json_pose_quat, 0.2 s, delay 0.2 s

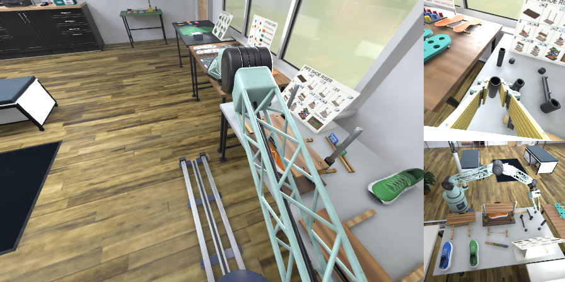R 973 690 111, 67 -24 -70, -34 -94 0, 27. Base. Head 37 48. Camera 43 258 731, 53 41 -74, 61 -80 0
{"arm": {"position": [0.973, 0.690, 0.111], "rotation": [0.067, 0.908, -0.159, 0.381], "gripper": 0.027}, "base": [0.000, 0.000, 0.000], "head": [0.651, 0.836]}

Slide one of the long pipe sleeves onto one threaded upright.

{"arm": {"position": [0.925, 0.630, 0.174], "rotation": [0.076, 0.905, -0.190, 0.374], "gripper": 0.000}, "head": [0.649, 0.837]}
